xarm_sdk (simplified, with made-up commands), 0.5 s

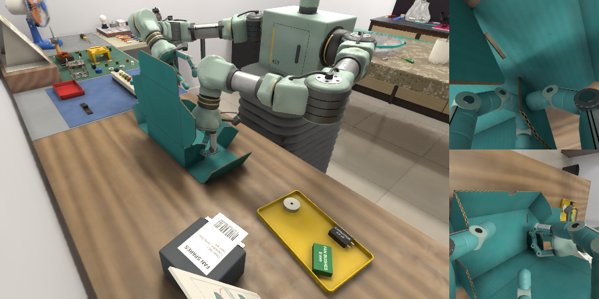R 461 -116 166, -16 74 -66, 47 64 61, 74, tips 0 -45 147, 39 23 147, -39 22 147. L 540 86 31, 22 0 -97, -3 100 -1, 0, tips 0 11 131, 4 -4 131, -6 -4 131. Base. Camera 874 622 512, -50 -63 -60, -79 62 1
right.set_servo_cartesian([461.1, -116.0, 165.9, 137.1, -26.5, 166.6])
right.set_gripper_position(445)
right.move_thumb(0.0, -45.1, 146.7)
right.move_index(39.2, 22.8, 146.8)
right.move_middle(-39.1, 22.5, 146.5)
left.set_servo_cartesian([540.3, 86.0, 31.2, -179.6, 13.0, -177.9])
left.set_gripper_position(1)
left.move_thumb(0.0, 10.6, 131.1)
left.move_index(4.0, -4.3, 131.5)
left.move_middle(-6.4, -4.3, 131.3)
base.move(0.0, 0.0, 0.0)

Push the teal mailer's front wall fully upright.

right.set_servo_cartesian([456.1, -127.8, 160.2, 116.7, -40.7, 167.1])
right.set_gripper_position(449)
right.move_thumb(0.0, -45.3, 146.7)
right.move_index(39.5, 22.8, 146.6)
right.move_middle(-39.1, 22.6, 146.4)
left.set_servo_cartesian([540.7, 85.8, 16.8, -179.9, 12.0, -178.3])
left.set_gripper_position(107)
left.move_thumb(0.0, -9.0, 115.4)
left.move_index(-18.2, 10.2, 105.0)
left.move_middle(17.6, 10.7, 104.6)
base.move(0.1, 0.0, 0.0)
